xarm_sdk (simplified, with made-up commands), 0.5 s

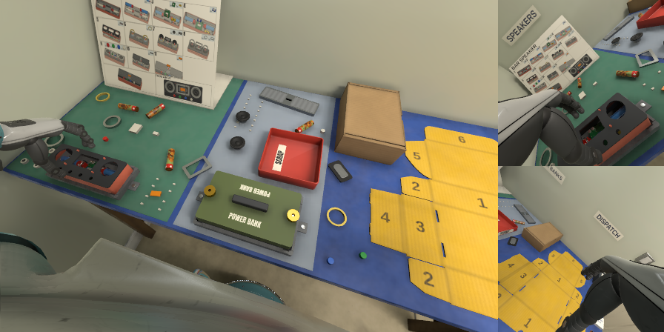R 314 -453 313, 0 0 -100, 100 0 0, 96, tips 15 -12 123, 21 106 124, 4 106 125. L 297 493 80, 1 -2 -100, -100 -4 0, 71, tips 15 -4 124, 24 -89 125, 7 -90 125. Base. Head 18 57. Camera 157 22 471, 52 17 -84, 31 -95 0
right.set_servo_cartesian([314.2, -452.9, 313.1, -179.9, -0.1, 89.9])
right.set_gripper_position(850)
right.move_thumb(15.0, -12.0, 123.1)
right.move_index(21.2, 105.6, 124.3)
right.move_middle(4.0, 106.3, 125.3)
left.set_servo_cartesian([296.6, 492.9, 80.0, -179.7, -0.9, -88.0])
left.set_gripper_position(626)
left.move_thumb(15.1, -3.8, 124.2)
left.move_index(23.7, -89.3, 125.2)
left.move_middle(6.8, -89.8, 124.9)
base.move(0.0, 0.0, 0.0)
head.move(18.1, 57.0)

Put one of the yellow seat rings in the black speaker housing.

right.set_servo_cartesian([314.4, -452.9, 312.6, -179.9, -0.1, 89.9])
left.set_servo_cartesian([296.4, 492.6, 85.6, -179.8, -1.0, -88.0])
left.set_gripper_position(623)
left.move_thumb(15.1, -0.2, 125.2)
left.move_index(21.7, -94.3, 126.2)
left.move_middle(5.8, -77.8, 122.9)
